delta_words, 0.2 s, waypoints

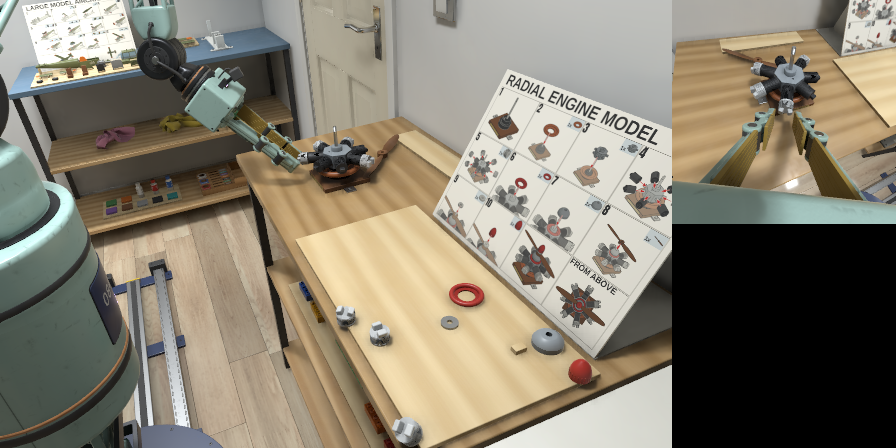R -151 493 1083, 70 71 -6, -9 1 -100, 36. Camera 1353, -5 53 84, 100 9 0

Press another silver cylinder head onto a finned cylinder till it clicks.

R left 9 away 1 tipaway 0
